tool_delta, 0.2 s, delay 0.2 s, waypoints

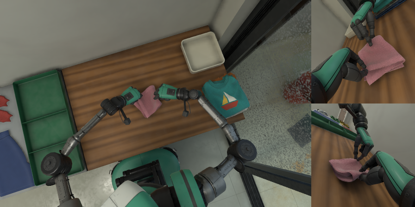R 6 1107 215, -49 87 -3, -85 -47 24, 0, tips 9 34 125, 18 52 126, 6 45 63, -10 43 56, -22 42 51. L -94 1119 214, 13 99 10, -76 16 -62, 0, tips 16 -39 123, 16 -55 124, 6 -45 63, -10 -43 56, -22 -42 51. Base. Camera 1164, 0 99 17, 100 0 0

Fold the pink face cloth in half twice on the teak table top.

R501501500499501500500t507515496i501487495m500500500r500499501l501499501 L497506491t500493498i501508497m500500500r500500500l500500500 B500499500
